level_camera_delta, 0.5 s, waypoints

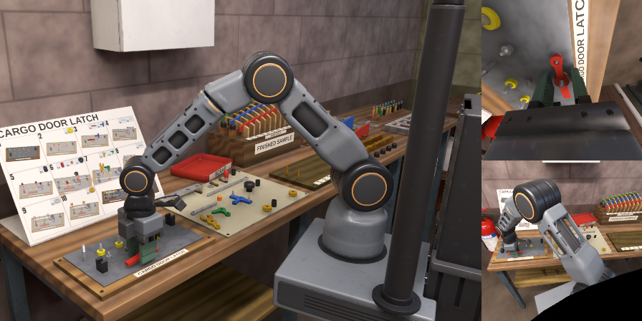R -207 531 873, 0 100 0, 76 0 -65, 32. Base. Camera 562, 1 33 94, 100 -3 0

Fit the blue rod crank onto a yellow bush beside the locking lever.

R500481501500500500497 B500500500
